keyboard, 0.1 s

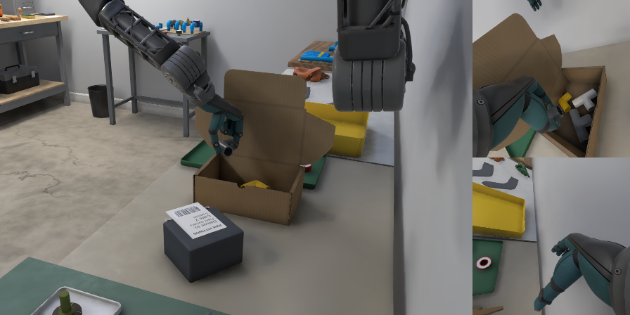R 341 224 977, -12 99 -7, 78 13 62, 96, tips 15 -12 123, 21 106 124, 4 106 125, -13 107 122. L -9 390 944, -1 100 0, -86 0 -51, 13, tips 15 -25 124, 15 -62 125, 7 -45 63, -10 -43 56. Base. Camera 1330, 2 40 91, 100 -4 0

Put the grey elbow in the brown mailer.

L> d3 f10 w4 x13
